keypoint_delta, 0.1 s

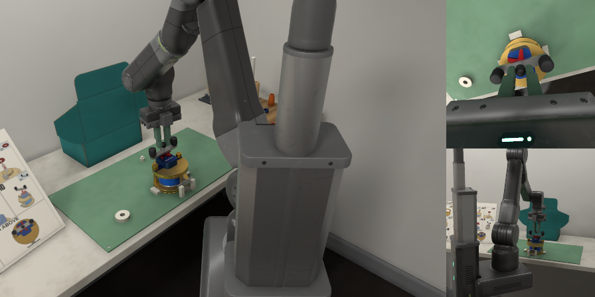R -173 562 934, 0 100 0, 81 0 59, 16. Base. Camera 703, 1 53 85, 100 -2 0

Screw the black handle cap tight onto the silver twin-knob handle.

R500505501508501505493501495 B500500500
